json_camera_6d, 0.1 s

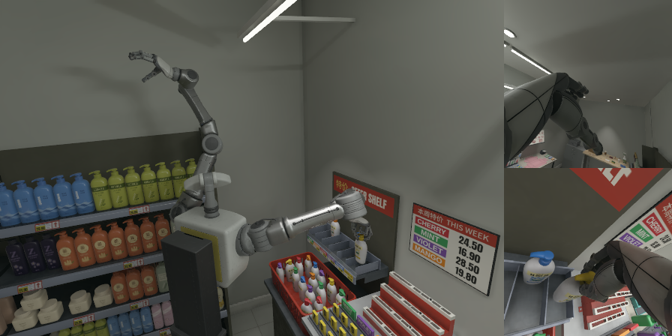R 594 379 1406, 10 98 17, 97 -5 -24, 17, tips 16 34 134, 26 67 135, 6 68 135, -11 46 60. L -522 -462 1191, -96 26 -5, 11 58 81, 104, tips 9 10 133, 25 -112 135, 6 -113 135, -11 -113 131. Base. Camera 1855, -7 -97 -25
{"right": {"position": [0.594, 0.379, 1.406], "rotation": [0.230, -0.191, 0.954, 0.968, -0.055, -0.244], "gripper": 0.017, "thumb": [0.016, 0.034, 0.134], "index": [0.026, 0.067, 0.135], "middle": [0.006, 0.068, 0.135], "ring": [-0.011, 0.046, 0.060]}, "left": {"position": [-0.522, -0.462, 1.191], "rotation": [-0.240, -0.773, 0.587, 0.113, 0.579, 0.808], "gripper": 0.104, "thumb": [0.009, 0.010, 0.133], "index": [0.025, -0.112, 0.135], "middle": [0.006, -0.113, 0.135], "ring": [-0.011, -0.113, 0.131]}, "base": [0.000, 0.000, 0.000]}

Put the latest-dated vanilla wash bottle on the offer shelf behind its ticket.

{"right": {"position": [0.635, 0.389, 1.421], "rotation": [0.245, -0.240, 0.939, 0.960, -0.076, -0.270], "gripper": 0.003, "thumb": [0.017, 0.055, 0.127], "index": [0.024, 0.055, 0.131], "middle": [0.006, 0.057, 0.130], "ring": [-0.011, 0.046, 0.060]}, "left": {"position": [-0.522, -0.462, 1.191], "rotation": [-0.241, -0.772, 0.588, 0.114, 0.579, 0.807], "gripper": 0.104, "thumb": [0.009, 0.010, 0.133], "index": [0.025, -0.112, 0.135], "middle": [0.006, -0.113, 0.135], "ring": [-0.011, -0.113, 0.131]}, "base": [0.000, 0.000, 0.000]}
